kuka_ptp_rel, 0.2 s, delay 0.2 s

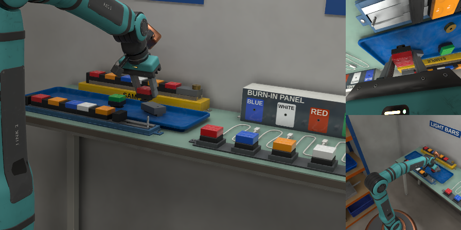R joints -1 -6 115 -4 43 7, 684 0 102, 46 -4 -89, 8 100 0, 45. Camera -712 -676 453, 89 37 -26, 40 -92 5

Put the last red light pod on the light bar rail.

PTP_REL {A1 1.59, A2 -0.24, A3 0.15, A4 5.85, A5 1.71, A6 -12.67}
GRIP(35.2)
